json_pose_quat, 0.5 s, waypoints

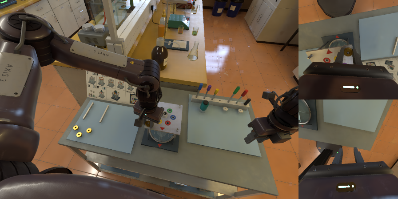R 431 -280 272, 0 0 -100, 36 -93 0, 34. L 422 117 196, 0 1 -100, 17 99 0, 26. Base. Camera 129 21 749, 60 19 -78, 29 -96 0
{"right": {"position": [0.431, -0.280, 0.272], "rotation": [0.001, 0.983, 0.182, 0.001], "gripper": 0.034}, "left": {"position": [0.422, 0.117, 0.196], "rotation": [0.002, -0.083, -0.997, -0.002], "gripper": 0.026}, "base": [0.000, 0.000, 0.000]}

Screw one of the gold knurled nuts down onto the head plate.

{"left": {"position": [0.422, 0.117, 0.194], "rotation": [0.000, -0.238, -0.971, 0.001], "gripper": 0.000}}
